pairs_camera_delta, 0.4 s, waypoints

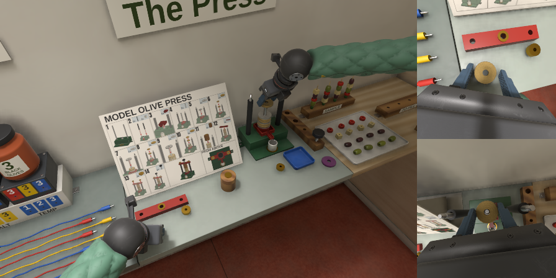R 209 -139 911, -18 33 92, 88 -36 31, 49. L -171 274 753, 5 28 96, 100 -3 -5, 58. Base. Camera 725, -6 -72 -69

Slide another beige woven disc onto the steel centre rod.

R: position x=+2 y=+29 z=+30 rotation rx=+0.2 ry=-0.4 rz=-0.4 grip=-8 | L: position x=-1 y=+1 z=+1 rotation rx=-0.2 ry=-0.4 rz=-0.2 | base forward=+1 left=+0 turn_left=+0.0
